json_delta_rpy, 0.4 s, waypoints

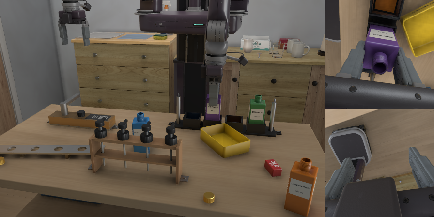R 355 -393 261, 0 0 -100, 0 -100 0, 94. L 438 196 107, -1 0 -100, 99 11 -1, 48. Base. Camera 1369 354 453, -87 -32 -38, -34 94 -2

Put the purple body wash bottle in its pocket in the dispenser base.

{"right": {"position": {"x": -0.4, "y": 0.0, "z": 0.1}, "rotation": {"roll": 0.0, "pitch": -0.1, "yaw": 0.0}}, "left": {"position": {"x": 0.4, "y": -0.1, "z": -9.0}, "rotation": {"roll": 0.0, "pitch": -0.2, "yaw": 0.0}, "grip": 0.47}}
